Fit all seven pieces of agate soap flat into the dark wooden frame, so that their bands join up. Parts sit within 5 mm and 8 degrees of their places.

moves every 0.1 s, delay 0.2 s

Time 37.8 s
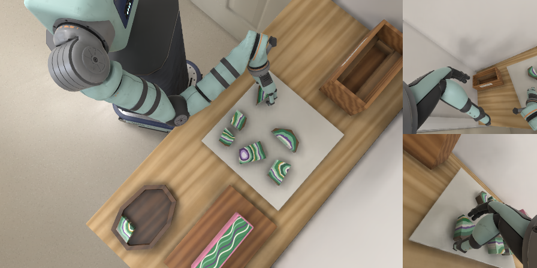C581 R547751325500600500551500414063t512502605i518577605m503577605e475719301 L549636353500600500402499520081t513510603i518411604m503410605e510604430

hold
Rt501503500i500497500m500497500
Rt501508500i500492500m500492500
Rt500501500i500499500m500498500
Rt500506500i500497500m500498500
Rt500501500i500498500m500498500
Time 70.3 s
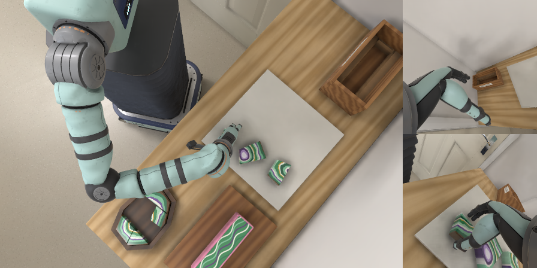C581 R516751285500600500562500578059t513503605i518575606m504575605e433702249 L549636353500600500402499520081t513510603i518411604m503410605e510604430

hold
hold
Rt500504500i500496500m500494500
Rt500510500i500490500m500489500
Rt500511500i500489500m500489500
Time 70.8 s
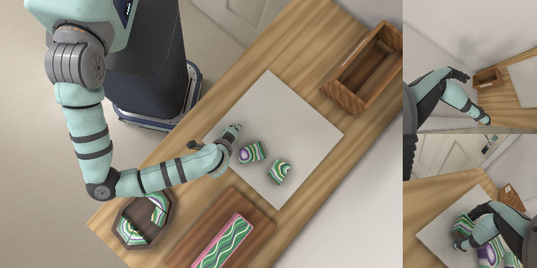C581 R516752285500600500563500578055t513505605i518573606m504572605e433702249 L549636353500600500402499520081t513510603i518411604m503410605e510604430

Rt500504500i500496500m500495500
Rt500498500i500499500m500497500
Rt500503500i500497500m500499500
Rt500509499i500493499m500498499
Rt501514498i500491498m500497499
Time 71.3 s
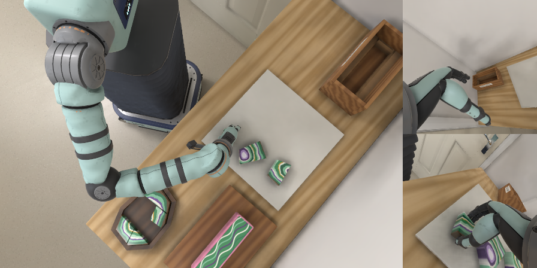C581 R516752285500600500563500578042t513510605i518566606m504564605e433702249 L549636353500600500402499520081t513510603i518411604m503410605e510604430

R499496501m500496499
R499491501t501514498i500490498m500494499
R500484501
R500478501
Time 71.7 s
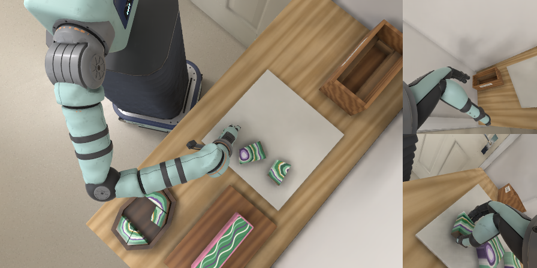C581 R516750285500600500563500578039t513512605i518565605m504564605e433701249 L549636353500600500402499520081t513510603i518411604m503410605e510604430

R499477501
R499481501
R499487501
hold
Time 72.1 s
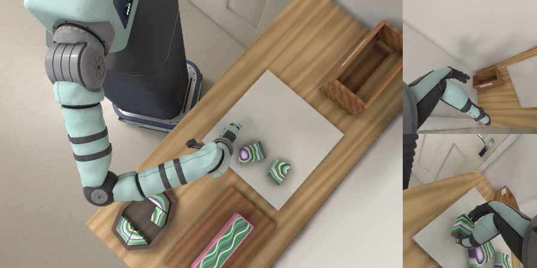C581 R516742285500600500563500578039t513512605i518564605m504563605e433696246 L549636353500600500402499520081t513510603i518411604m503410605e510604430

hold
hold
R497491499500502500500
R492483496500506500500
R480482487500512500500e473484493
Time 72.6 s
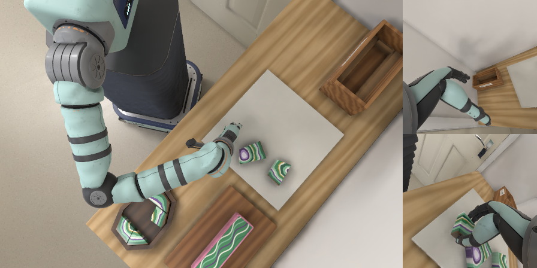C581 R516741285500600500563500578039t513512605i518564605m504563605e433694245 L549636353500600500402499520081t513510603i518411604m503410605e510604430

R468485476500517500500e457479493
R459492470500523500500e446473496
R455498467500527500500e441472502
R455499466500529500500e442476509
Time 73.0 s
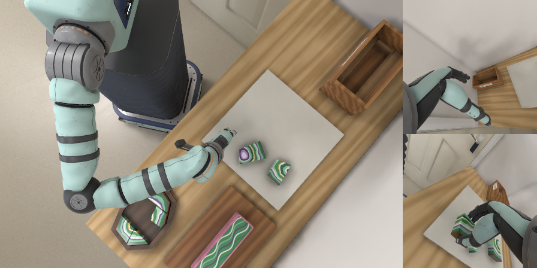C581 R505734277500600500578500563039t513512605i518564605m504563605e415685242 L549636353499600500402499520081t513510603i518411604m503410605e510604430

R457501468499530501500e445488516
R459501470499530501500
R459501469500531500500
R458501468499531500500
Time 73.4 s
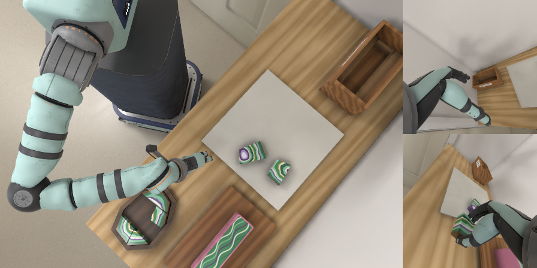C581 R486735262500600501597500523039t513512605i518564605m504563605e390678248 L549636353499600500402499520081t513510603i518411604m503410605e510604430

R458501468499531501500
R457501468499531501500
R456501467499531501500e470511534
R455502466500530500500e474512534
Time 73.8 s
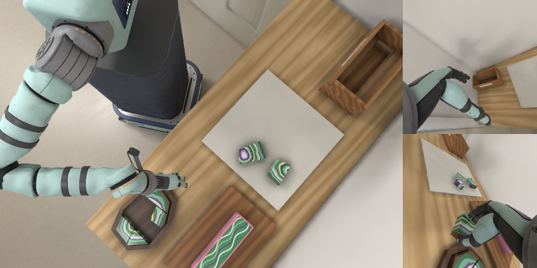C581 R466735246500600500596500471039t513512605i518564605m504563605e372680262 L549636353499600500402499520081t513510603i518411604m503410605e510604430

R454503465500529500500e480520536
R457506468499525501500e487521531
R463510474499519501500e492515523
R476513483500512501500
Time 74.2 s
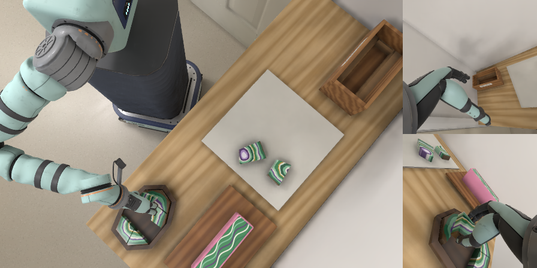C581 R449736232501600500578500437039t513512605i518564605m504563605e362686276 L549636353500600500402499520081t513510603i518411604m503410605e510604430

R488512492500507500500
R495507497
R498502500
hold
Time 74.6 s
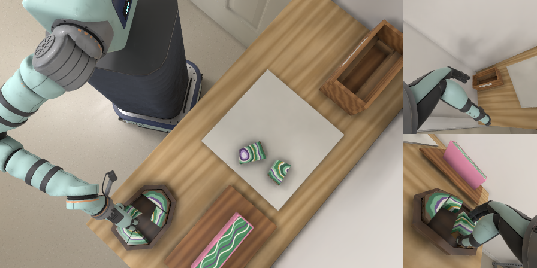C581 R440742225501600500567500425039t513512605i518564605m504563605e362690280 L549636353500600500402500520081t513510603i518411604m503410605e510604430

hold
hold
R500503501
R500508501500501501500
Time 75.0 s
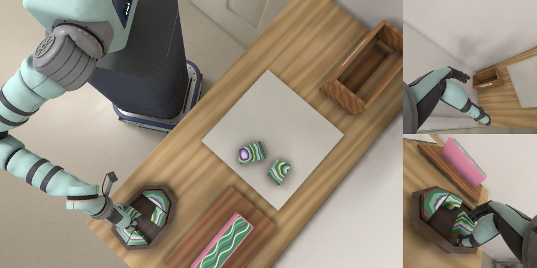C581 R440742225500600500567500425039t513512605i518564605m504563605e362690280 L549636353500600500402500520081t513510603i518411604m503410605e510604430

R500510501
R499510501
R499511501
R500510502
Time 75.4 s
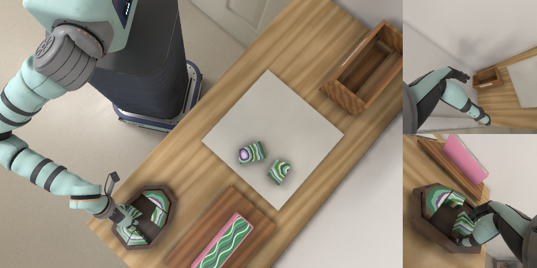C581 R440748225499600500566500425039t513512605i518564605m504563605e363693281 L549636353500600500402499520081t513510603i518411604m503410605e510604430

R500507501
R499505501
hold
hold
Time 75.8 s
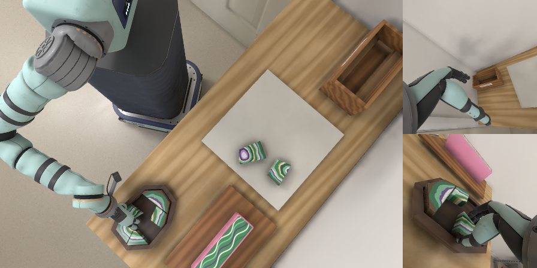C581 R440751225500600500566500425039t513512605i518564605m504563605e364696282 L549636353500600500402500520081t513510603i518411604m503410605e510604430

Rt501511498i499493499m500496499
Rt500504500i500498500m500499500
Rt500499500i500501500m500501500
Rt500499500i500501500m500501500
Rt500498500i500502500m500502500
R500499501t500498500i500502500m500503500
Rt500496500i500504500m500504500
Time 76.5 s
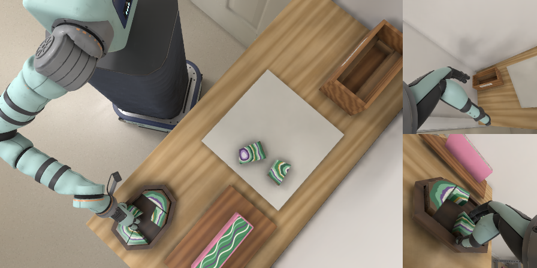C581 R440751225500600500566500425043t513510605i518566605m504565605e364696282 L549636353500600500402500520081t513510603i518411604m503410605e510604430

Rt500496500i500503500
Rt500496500
Rt500497500
hold
hold
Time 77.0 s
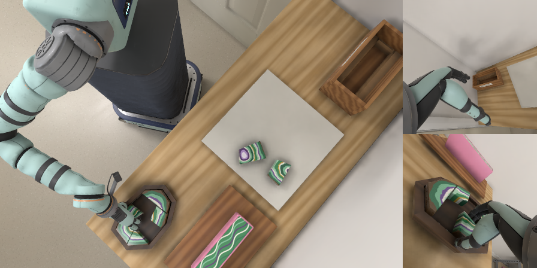C581 R440752225499600500566500425051t513506605i518570605m504569605e364696282 L549636353500600500402500520081t513510603i518411604m503410605e510604430

R499492501t500495500i500504500m500505500
R501484501t500493499i500506500m500508500
R509475503500499499500t500496500i500506500
R519470506t500499500
R535475511500498500500t500502500
